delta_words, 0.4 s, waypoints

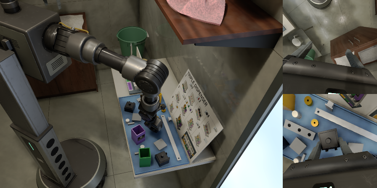R 86 1039 751, 21 94 25, 77 0 -64, 55. L -590 680 1483, 0 100 0, -88 0 47, 110. Camera 1941, 1 72 69, 100 -1 0

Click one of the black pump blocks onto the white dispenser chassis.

R left 72 up 35 away 143 cw 9 close 11 L right 0 tipaway 0
